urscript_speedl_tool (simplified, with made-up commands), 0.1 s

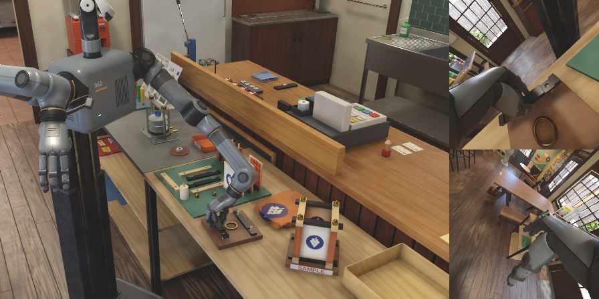R -395 594 1033, 0 100 0, 17 0 -99, 96, tips 17 -13 122, 29 106 123, 6 107 125, -18 107 121. L -9 1085 1532, -1 100 0, 93 1 36, 20, tips 17 -28 124, 25 -65 125, 6 -63 124, -13 -42 57. Base. Camera 1149, 1 45 89, 100 -2 0

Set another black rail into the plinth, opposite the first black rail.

right: speedl(in_tool([0.000, 0.000, 0.000, 0.00, 0.00, 0.00]), a=5)
right: rq_move(0)
right: set_thumb([0.000, 0.000, 0.000])
right: set_index([0.000, 0.000, 0.000])
right: set_middle([0.000, 0.000, 0.000])
right: set_ring([0.000, 0.000, 0.000])
left: speedl(in_tool([0.000, 0.000, 0.000, 0.00, 0.00, 0.00]), a=5)
left: rq_move(241)
left: set_thumb([0.000, 0.000, 0.000])
left: set_index([0.000, 0.000, 0.000])
left: set_middle([0.000, 0.000, 0.000])
left: set_ring([0.000, 0.000, 0.000])
set_base([0.000, 0.000, 0.00])
